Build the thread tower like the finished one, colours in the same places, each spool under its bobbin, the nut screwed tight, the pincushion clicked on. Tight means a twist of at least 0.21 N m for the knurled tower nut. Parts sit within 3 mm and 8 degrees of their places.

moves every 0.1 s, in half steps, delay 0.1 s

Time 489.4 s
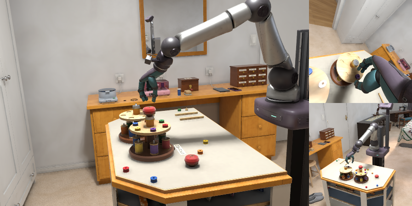C513 R492558531501600500422500563031t514524624i524570625m506570625r490542564l479539559e597477524

R506466380500468500500
R506476378500466500500
R506484376498466500500r500499501
R506490376498466500500
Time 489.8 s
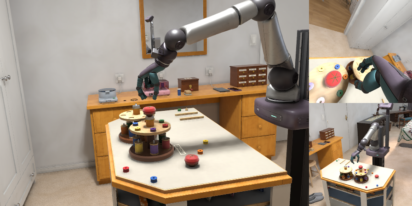C513 R492552510501600501412500547031t514524624i524570625m506570625r490541565l479539559e600476522

R506496374498466500500
R506500374500466502500
R506506374500466502500
R506510376498466502500
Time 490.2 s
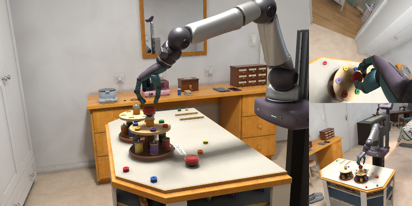C513 R493552488500600501404500528031t514524624i524570625m506570625r490540566l479539559e600478518

R506518378498466500500
R506528380498468500500
R506540384498468500500
R506554390498470500500
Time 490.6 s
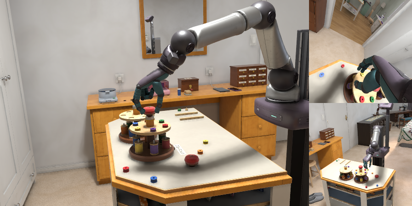C513 R494556467500600500400500509031t514524624i524570625m506570625r490540566l479539559e597483512

R506566398498472500500
R508580410500476500500
R505594424500480502500
R505606442498484502500
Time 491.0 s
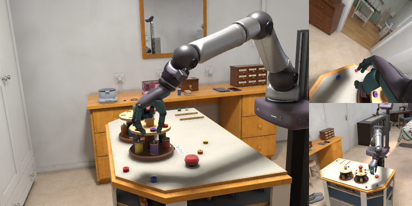C513 R495567449501600500400501492031t514524624i524570625m506570625r490540566l479539559e592492506

R503612460498488502500
R502604476
R502586488500496500500
R502552496
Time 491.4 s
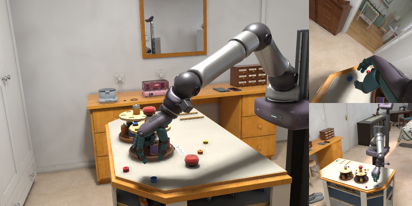C513 R495586442500600500401500486031t514524624i524570625m506570625r490540566l479539559e589502499

R502524500
hold
hold
hold
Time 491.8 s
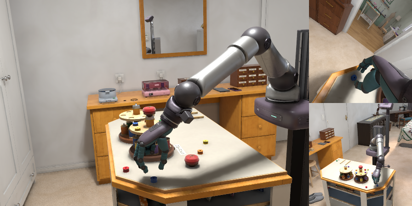C513 R495591441500600500401500485031t514524624i524570625m506570625r490540566l479539559e588506498

R502516504
R500532504
R502542504
R502536502
R502524502
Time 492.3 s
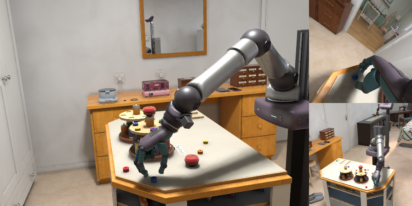C513 R495596441500600500401500485031t514524624i524570625m506570625r490540566l479539559e587508497

R502514502
hold
hold
hold
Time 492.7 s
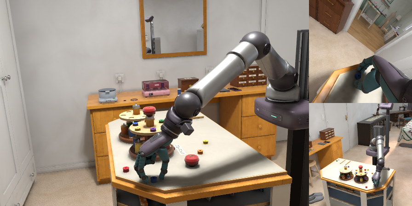C513 R495599441500600500401500485031t514524624i524570625m506570625r490540566l479539559e587509496

Rt501510500i500489500m500489500
Rt501503500i500498500m500498500r500500499
Rt500503500i500497500m500496500r501500500
Rt500503500i500495500m500495500
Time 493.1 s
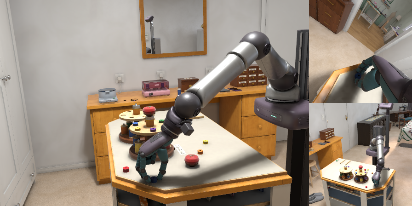C513 R495599441500600500401500485021t515529624i524565625m507565625r490540566l479539559e587509496

Ri500495500m500495500
Rt500504500i500495500m500496500r499500500
Rt500502499i500498499m500498499
Rt500505498i499497499m500497498r500501498l500501498
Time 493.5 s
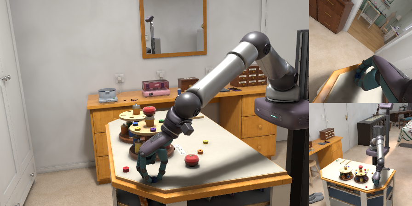C513 R495599441500600500401500485016t515531625i524561626m507561626r490540566l479539559e587509496

R502486502r500500497
R500460504t500507498i499497499m500497499r500500497l501500497
R500428510t501506499r500500497l500500498
R498398518r500500497l500500498
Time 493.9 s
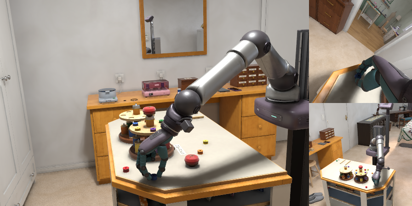C513 R495596441500600500401500485015t515531624i524561625m507561625r490540563l479539557e587508496

R493384532l500501498
R489380546
R485386564500498500500r500501499l500501499
R481396578
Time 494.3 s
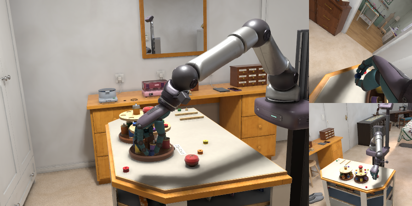C513 R493577447500600500401500485015t515531624i524561625m507561625r490540560l479540554e589499502

R478408590
R476420602
R474432610r500501499
R472442616500498500500
